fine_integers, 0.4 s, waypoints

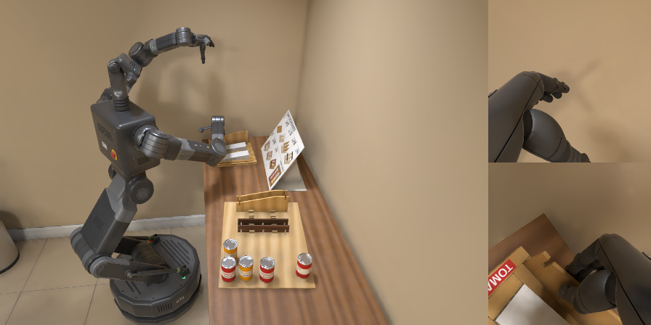R 582 98 840, 23 -2 -97, 38 92 7, 0, tips 15 39 124, 20 55 126, 3 53 125, -13 51 122, -27 49 109. L 548 111 1367, 45 21 -87, -79 -36 -50, 96, tips 15 12 123, 21 -106 124, 4 -106 125, -13 -107 122, -28 -104 102. Base. Camera -477 -1281 1843, 56 61 -56, 74 -68 1
58185,9788,83977,5759,28551,391,0,1485,3934,12377,2047,5477,12623,342,5286,12534,-1261,5138,12204,-2743,4903,10905,54799,11121,136653,-22549,14407,-3834,9600,1506,1197,12309,2110,-10566,12424,399,-10620,12530,-1255,-10689,12155,-2816,-10437,10222,0,0,0

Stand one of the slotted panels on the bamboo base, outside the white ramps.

58332,9653,83977,5774,28614,430,0,1335,5483,11728,1997,4226,12123,392,4886,12333,-1232,5009,12137,-2602,4734,10832,54821,11093,136653,-22519,14565,-3765,9600,1506,1197,12309,2110,-10565,12424,399,-10619,12530,-1255,-10689,12154,-2816,-10437,10222,6,35,-1
